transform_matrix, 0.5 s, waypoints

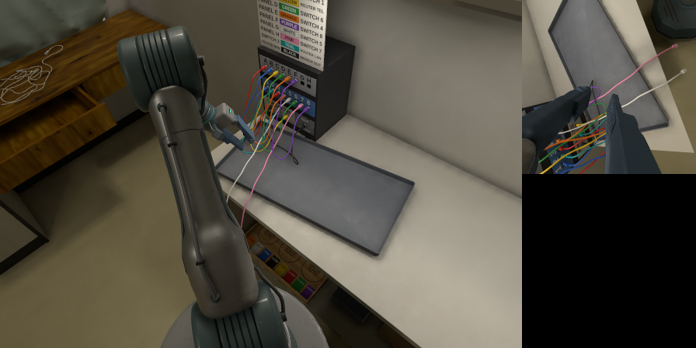R 420 453 950, 42 -30 -86, -64 57 -51, 30. Base. Camera -10 -149 1681, 40 49 -77, 70 -71 -9
matrix: -0.641 -0.642 0.420 0.420 -0.766 0.568 -0.300 0.453 -0.046 -0.514 -0.856 0.950; gripper: 0.030
base: 0.000 0.000 0.000

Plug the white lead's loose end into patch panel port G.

matrix: -0.200 -0.781 0.591 0.339 -0.952 0.013 -0.305 0.435 0.231 -0.624 -0.747 0.911
